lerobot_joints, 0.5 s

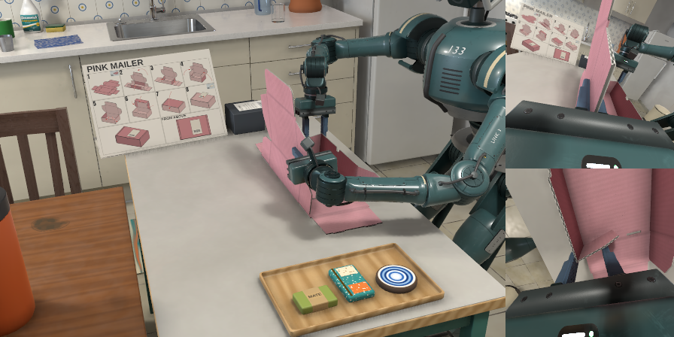R joints 79 41 -80 109 83 -89 -24, 437 -131 869, 4 10 -99, 100 1 5, 44. L joints 51 28 -39 60 135 -76 -80, 572 100 941, 1 -100 0, -100 -1 8, 3. Torso joints 317. Base. Camera 1000 1309 1515, -22 -87 -43, -96 27 -4
{"right_j1.pos": 79.1, "right_j2.pos": 41.2, "right_j3.pos": -79.7, "right_j4.pos": 109.1, "right_j5.pos": 83.2, "right_j6.pos": -89.1, "right_j7.pos": -24.2, "right_grip.pos": 40, "left_j1.pos": 51.0, "left_j2.pos": 28.4, "left_j3.pos": -38.8, "left_j4.pos": 59.8, "left_j5.pos": 135.2, "left_j6.pos": -76.0, "left_j7.pos": -80.4, "left_grip.pos": 2, "t1.pos": 317.1, "forward.pos": 0.0, "left.pos": 0.0, "turn_left.pos": 0.0}

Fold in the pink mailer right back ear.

{"right_j1.pos": 79.1, "right_j2.pos": 45.8, "right_j3.pos": -73.3, "right_j4.pos": 98.4, "right_j5.pos": 93.8, "right_j6.pos": -88.8, "right_j7.pos": -31.4, "right_grip.pos": 18, "left_j1.pos": 50.9, "left_j2.pos": 28.3, "left_j3.pos": -38.9, "left_j4.pos": 59.2, "left_j5.pos": 135.3, "left_j6.pos": -76.5, "left_j7.pos": -80.4, "left_grip.pos": 0, "t1.pos": 317.0, "forward.pos": 0.0, "left.pos": -0.1, "turn_left.pos": 0.0}
